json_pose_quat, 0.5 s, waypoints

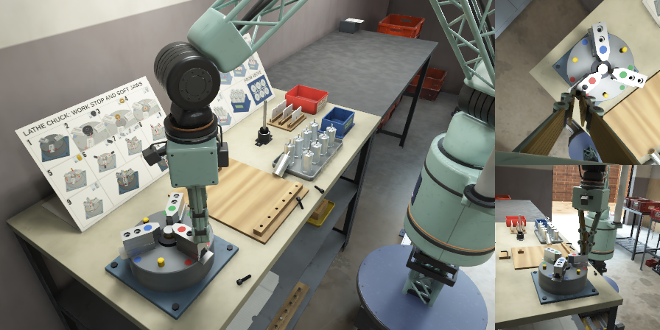R 467 750 155, 0 0 -100, 66 -75 0, 10. Base. Camera 94 1133 701, 45 -67 -58, -83 -56 1
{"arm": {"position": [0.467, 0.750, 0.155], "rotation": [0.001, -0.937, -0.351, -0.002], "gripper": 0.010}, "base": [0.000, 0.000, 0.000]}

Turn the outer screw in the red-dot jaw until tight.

{"arm": {"position": [0.465, 0.756, 0.151], "rotation": [-0.001, -0.999, 0.044, 0.000], "gripper": 0.000}}
